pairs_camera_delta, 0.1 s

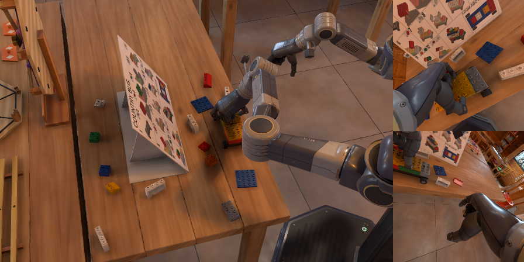R 299 -218 1504, 0 64 77, -95 -24 20, 55, tips 15 -1 124, 15 94 125, 6 44 74, -10 40 66, -22 39 59. L 116 -45 1437, 13 59 80, 97 -26 3, 35, tips 16 -10 110, 17 -75 103, 6 -44 66, -10 -42 58, -21 -41 53. Base. Camera 1129, 0 -64 -77

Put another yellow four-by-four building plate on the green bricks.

R: position x=-2 y=-1 z=+1 rotation rx=+0.0 ry=+0.1 rz=-0.1 thumb thumb_x=+0 thumb_y=+0 thumb_z=+0 index index_x=+0 index_y=+0 index_z=+0 middle middle_x=+0 middle_y=+0 middle_z=+0 ring ring_x=+0 ring_y=+0 ring_z=+0 little little_x=+0 little_y=+0 little_z=+0 | L: position x=+2 y=+7 z=+5 rotation rx=-0.7 ry=-0.1 rz=+0.4 grip=-15 thumb thumb_x=+0 thumb_y=-7 thumb_z=+0 index index_x=+0 index_y=+2 index_z=+4 middle middle_x=+0 middle_y=+0 middle_z=+1 ring ring_x=+0 ring_y=+0 ring_z=+2 little little_x=+0 little_y=+0 little_z=+1 | base forward=+0 left=+0 turn_left=+0.0
